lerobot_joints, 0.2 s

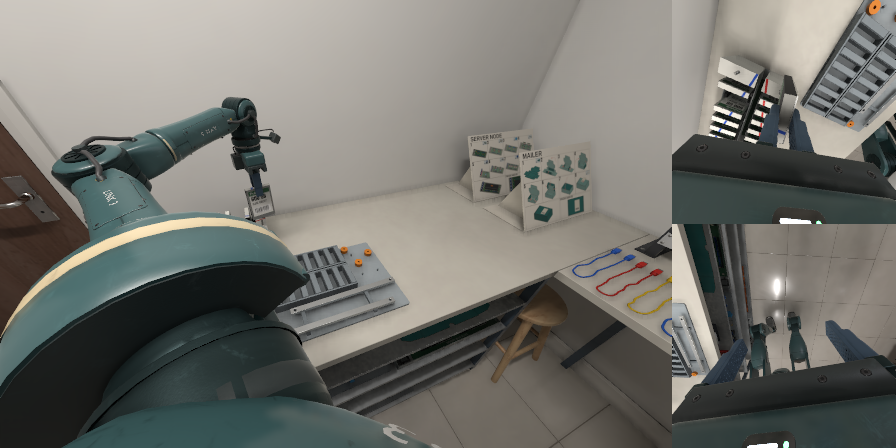R joints 114 37 -90 107 -68 98 -108, 397 -123 313, 0 0 -100, 0 -100 0, 110. L joints 77 106 -69 79 -88 99 -29, 242 681 231, 0 0 -100, -4 -100 0, 14. Torso joints 394. Base. Head 54 36. Camera 81 71 538, 48 65 -59, 81 -59 0
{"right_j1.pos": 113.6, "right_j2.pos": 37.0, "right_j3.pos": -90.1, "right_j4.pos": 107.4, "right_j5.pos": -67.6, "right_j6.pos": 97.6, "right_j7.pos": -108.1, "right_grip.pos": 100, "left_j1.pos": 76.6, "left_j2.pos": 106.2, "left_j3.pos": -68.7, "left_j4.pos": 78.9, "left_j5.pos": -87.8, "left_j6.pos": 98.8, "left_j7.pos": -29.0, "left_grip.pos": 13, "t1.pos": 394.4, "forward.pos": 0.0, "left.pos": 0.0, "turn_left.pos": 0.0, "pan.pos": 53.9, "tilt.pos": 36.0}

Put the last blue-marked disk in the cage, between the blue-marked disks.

{"right_j1.pos": 113.5, "right_j2.pos": 37.1, "right_j3.pos": -90.2, "right_j4.pos": 107.6, "right_j5.pos": -67.8, "right_j6.pos": 97.5, "right_j7.pos": -108.1, "right_grip.pos": 100, "left_j1.pos": 78.5, "left_j2.pos": 104.8, "left_j3.pos": -69.5, "left_j4.pos": 70.5, "left_j5.pos": -90.2, "left_j6.pos": 99.6, "left_j7.pos": -14.3, "left_grip.pos": 0, "t1.pos": 395.8, "forward.pos": -0.1, "left.pos": 0.0, "turn_left.pos": 0.0, "pan.pos": 53.8, "tilt.pos": 36.0}
